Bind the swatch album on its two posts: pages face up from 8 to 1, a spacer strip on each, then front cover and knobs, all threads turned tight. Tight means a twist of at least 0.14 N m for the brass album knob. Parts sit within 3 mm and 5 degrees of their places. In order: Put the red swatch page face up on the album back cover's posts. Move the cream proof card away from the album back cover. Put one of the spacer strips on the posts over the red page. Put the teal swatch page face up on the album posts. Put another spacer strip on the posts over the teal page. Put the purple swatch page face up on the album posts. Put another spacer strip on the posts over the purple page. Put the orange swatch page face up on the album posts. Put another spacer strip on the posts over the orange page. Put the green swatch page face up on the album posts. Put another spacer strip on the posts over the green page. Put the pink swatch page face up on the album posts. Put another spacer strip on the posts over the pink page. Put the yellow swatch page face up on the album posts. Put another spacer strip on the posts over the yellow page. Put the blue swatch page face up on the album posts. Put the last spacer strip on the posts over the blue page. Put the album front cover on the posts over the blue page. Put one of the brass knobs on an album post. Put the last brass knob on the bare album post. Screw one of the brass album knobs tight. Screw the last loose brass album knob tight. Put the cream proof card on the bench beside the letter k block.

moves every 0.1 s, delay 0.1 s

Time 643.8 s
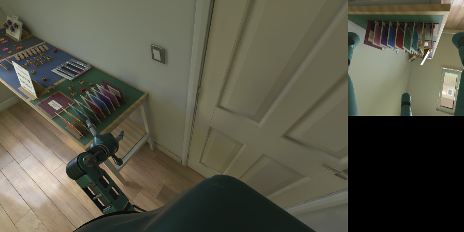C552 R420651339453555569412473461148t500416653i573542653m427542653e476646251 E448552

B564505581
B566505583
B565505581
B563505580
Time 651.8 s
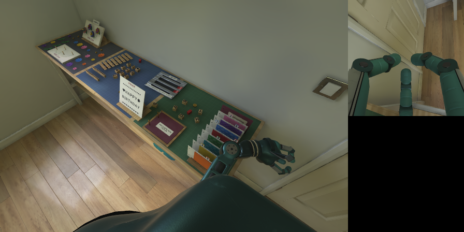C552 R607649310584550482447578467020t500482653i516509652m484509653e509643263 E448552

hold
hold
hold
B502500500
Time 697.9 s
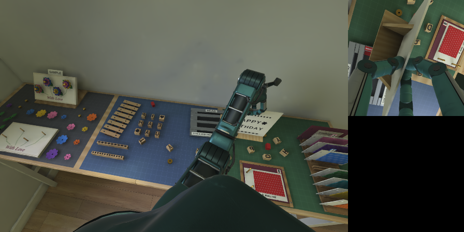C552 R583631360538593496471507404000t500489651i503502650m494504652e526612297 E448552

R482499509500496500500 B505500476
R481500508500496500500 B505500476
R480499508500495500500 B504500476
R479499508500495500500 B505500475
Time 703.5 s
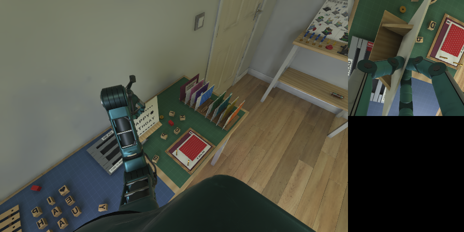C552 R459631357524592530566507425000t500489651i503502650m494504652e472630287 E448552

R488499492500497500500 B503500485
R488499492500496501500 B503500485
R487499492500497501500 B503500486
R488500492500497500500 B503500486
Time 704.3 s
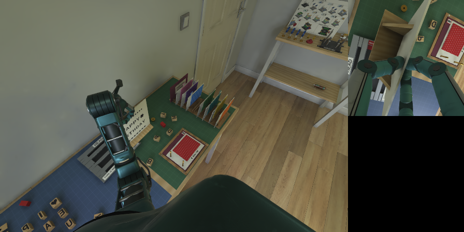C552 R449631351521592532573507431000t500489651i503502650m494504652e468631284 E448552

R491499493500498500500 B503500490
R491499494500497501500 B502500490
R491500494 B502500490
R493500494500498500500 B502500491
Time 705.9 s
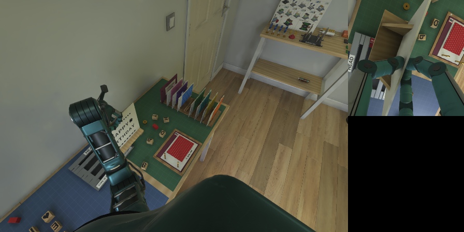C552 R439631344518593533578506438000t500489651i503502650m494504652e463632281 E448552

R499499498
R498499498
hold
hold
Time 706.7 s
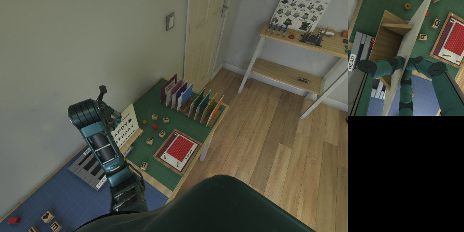C552 R439631344518592534579507439000t500489651i503502650m494504652e463633280 E448552

R501499534501502500500
R502500545501502500500
R503500552500502501500
R503500554501502501500
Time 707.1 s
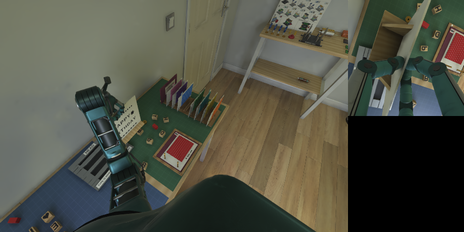C552 R439632359519592533577507437000t500489651i503502650m494504652e463628286 E448552

R503502551501502500500
R503504546501502500500
R503507537
R503511528
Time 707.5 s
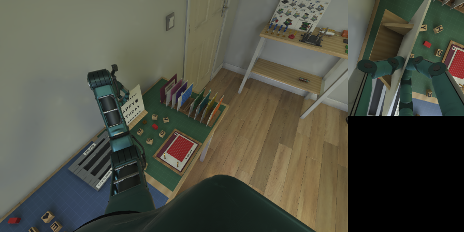C552 R440633379520593532575506434000t500489651i503502650m494504652e463618297 E448552

R502514518
R502515510
R501514504
R500512500
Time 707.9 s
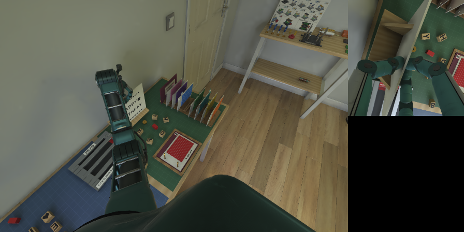C552 R441639386520592533575507434000t500489651i503502650m494504652e464616300 E448552

R500508499
R500506499t500522486i474485477m529483475
R500504500t500508496i490494493m511494493
R499502500t500499500i501500500m499500500
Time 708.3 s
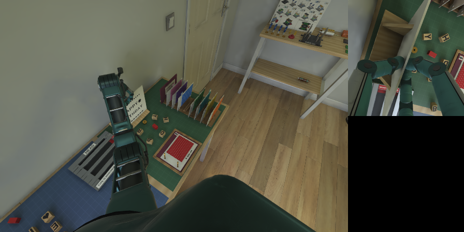C552 R441643387520592533575508435000t500489651i503502650m494504652e465617299 E448552

R495502503500499500500t500499500
R491503506500497500500t500499500i501501500m499501500
R487504509499496500500t500499499i501501499
R485504510499496500500m499500499
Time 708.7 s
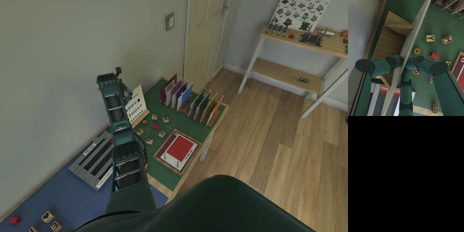C552 R438643388519592534577508437004t500486651i505503650m491505653e464616300 E448552

R484505511500495500500t500499499i501501500
R484505511500495500500t500498499i502501500m499501499
R485505510500495500500
R487505508500496501500t500497500i504502501m497502500
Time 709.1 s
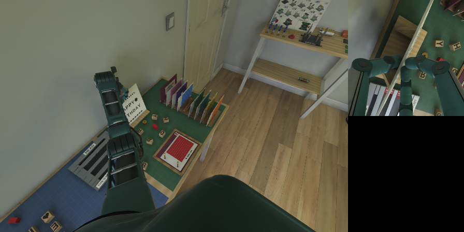C552 R432646393517593534581506442007t500483651i507504650m490506652e462610303 E448552

R490505506500497501500t500495501i508504502m494504501
R493503505501498501500t500493502i509505502m493504501
R495496502503499503500t500493502i508505502m494504501
R496490500504499506500t500497501
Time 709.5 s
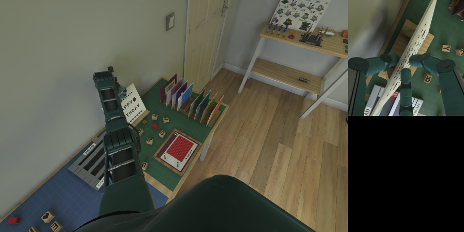C552 R428647395515592535583508445022t500477652i514508652m485509652e460606305 E448552

R496485498505500508500t500502500
R495482497505500508500t500502500i503502500m497502500
R495480486503500505500
R495478477m498501500
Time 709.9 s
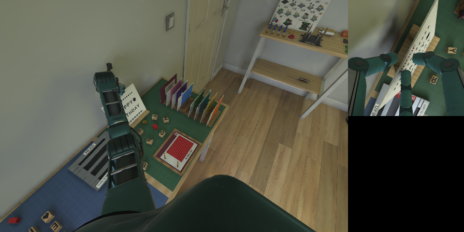C552 R425641394505591541582520446028t500477652i518511652m481511653e462611303 E448552

R496485481
R499494492
hold
hold
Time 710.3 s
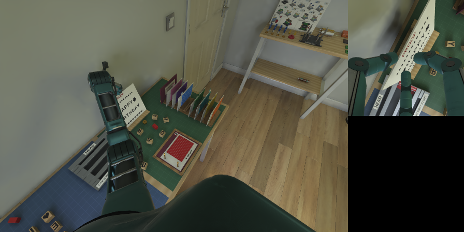C551 R424636388504591542582521446030t500476653i520511652m480512653e461615300 E448552

hold
hold
R491501471498494501500t500499500i501501500m499501500
R483503443495488501500
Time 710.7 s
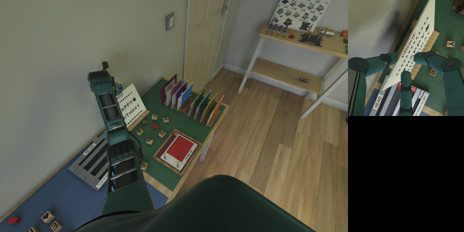C552 R424636388504591541582521447030t500476653i520511652m480512653e461614300 E448552

R480505428493485501500
R481505428493485502500
R482506428493484502500
R482506429493484502500
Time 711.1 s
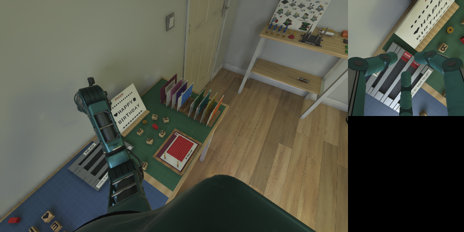C551 R416638359493594533591519464032t500476653i521512652m479512653e462626289 E448552

R482506430493485502500
R482506429493484502500
R482507428494484501500
R482508428494484501500
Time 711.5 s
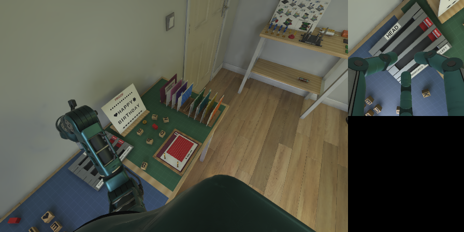C552 R409640329484596523597520483032t500476653i521512652m479512653e462634276 E448552

R482509428494484502500
R482509429494484503500
R481511430494484503500
R481512430494483502500
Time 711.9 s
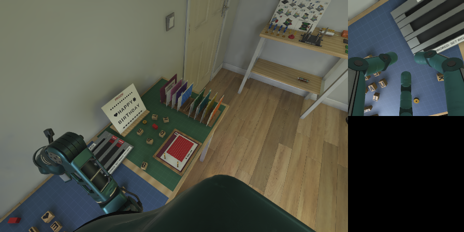C552 R401644299478597512597522504032t500476653i521512652m479512653e463640264 E448552

R481513430494483503500
R481514430494484503500
R481515431494484504500
R481515432494484504500
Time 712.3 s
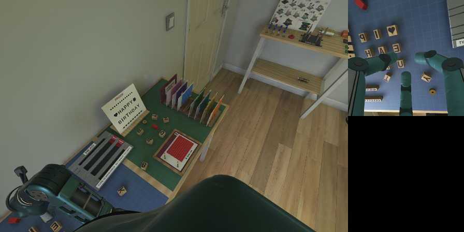C551 R393650269473596499593526525032t500476653i521512652m479512653e466644252 E448552

R481517432495484504500
R480519432495484504500
R480521433495484505500
R479522433494485505500
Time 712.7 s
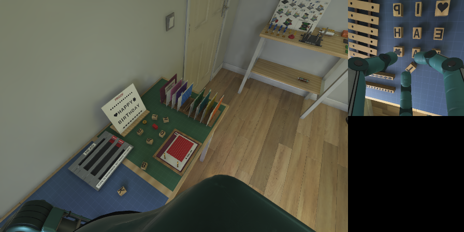C551 R385657240470594485583533544032t500476653i521512652m479512653e470646243 E448552

R479523435495485505500
R479525435495485505500
R479528436495486506500
R479529440496488505500
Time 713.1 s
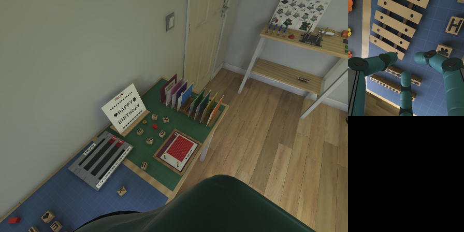C552 R377667212469591473570541558032t500476653i521512652m479512653e469646238 E448552

R483524456497491504500
R489516474498494503500
R495507490
R499502497
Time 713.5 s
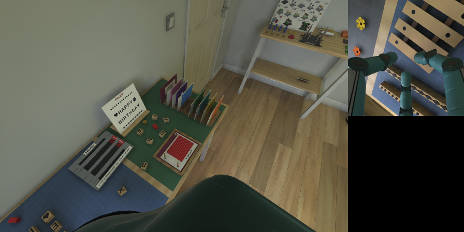C551 R372676195469589466561546565032t500476653i521512652m479512653e465645235 E448552

hold
hold
R494512495
R490523490
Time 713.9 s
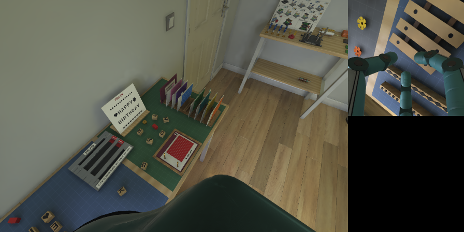C552 R371676195468588466560547564032t500476653i521512652m479512653e465645234 E448552

R491522491
R495514495
R500507497
R503502497
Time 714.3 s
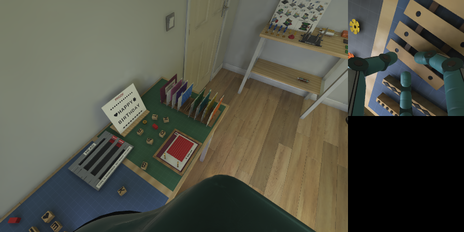C551 R368684192468588466561547564032t500476653i521512652m479512653e463644233 E448552

R505500496
R505500496
hold
R499500501
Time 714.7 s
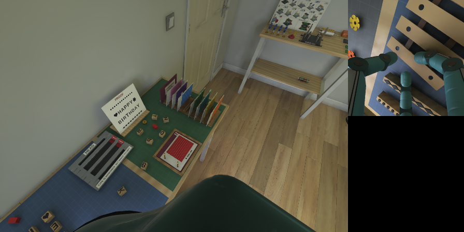C551 R370684190468588466561547564032t500476653i521512652m479512653e464645233 E448552

R498502501
R499504501
R500504500
R501504500
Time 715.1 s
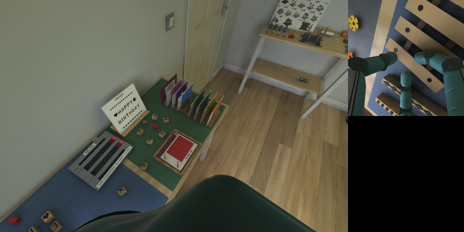C552 R370685190468588466560547564032t500476653i521512652m479512653e464645233 E448552

hold
hold
hold
Rt500505500i497498501m505497500
hold
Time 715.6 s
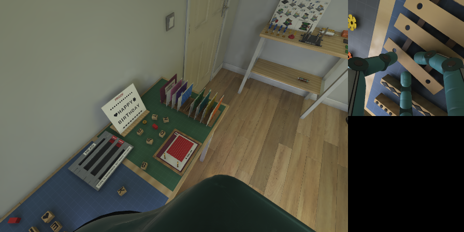C552 R370686190468588466560547564032t500476653i520512652m479512653e464645233 E448552

Rt500505500i496498500
Rt500503499i496498498m504498498
Rt500501500i497499499m502499499
hold
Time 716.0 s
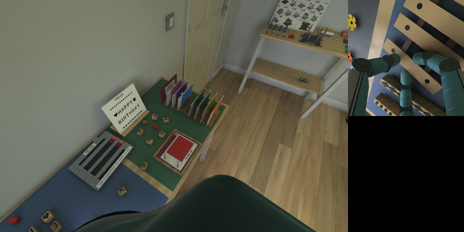C551 R370686190468588466560547564023t500481652i518510653m482510653e464645233 E448552

Ri497498500
hold
Ri496498499m503498500
R500498500
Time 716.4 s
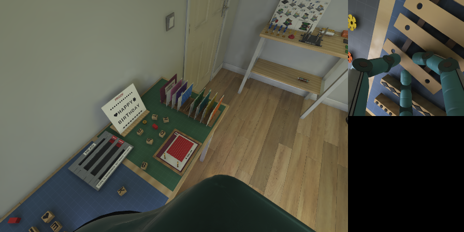C551 R370686190468588466560547564023t500481653i518510653m482510653e464645233 E448552

R500495500i496498498m504498499
R502488502
R506481504
R515477517499503500500i496498498m504497498
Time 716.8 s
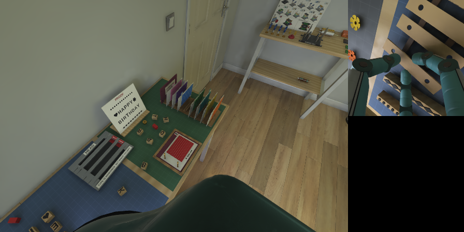C551 R370683191468588466560547564023t500481653i517510653m482510654e464645233 E448552

R526477538496507499500
R535482554495509497500i495497498m505497497
R538486559496510497500
R539491559497511497500
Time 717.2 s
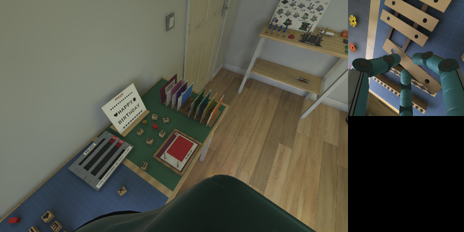C551 R381674207466587464567549556023t500481653i517510653m483510653e475647237 E448552

R539493559498512497500
R540495558499512496500m505497498
R541495558499513496500
R542496558500514497500i494497497
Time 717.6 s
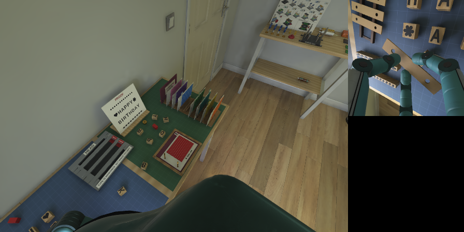C551 R398671232464588468578547542023t500481653i517510653m483510653e490649238 E448552

R543496557501514497500m506497497
R544496555501515497500i494496497
R545496555501516497500
R546497554502516497500
